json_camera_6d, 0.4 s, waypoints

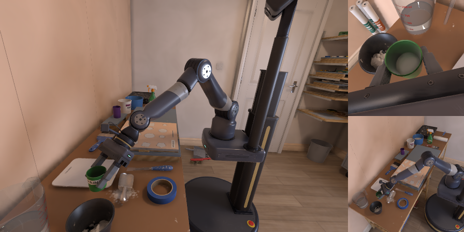R -240 192 487, -51 77 -38, -80 -26 55, 54. Base. Camera 484, 7 -94 -34
{"arm": {"position": [-0.240, 0.192, 0.487], "rotation": [-0.320, -0.587, -0.744, -0.796, -0.259, 0.547], "gripper": 0.054}, "base": [0.000, 0.000, 0.000]}

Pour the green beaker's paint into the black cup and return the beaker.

{"arm": {"position": [-0.241, 0.194, 0.480], "rotation": [-0.307, -0.576, -0.757, -0.802, -0.273, 0.532], "gripper": 0.049}, "base": [0.000, 0.000, 0.000]}
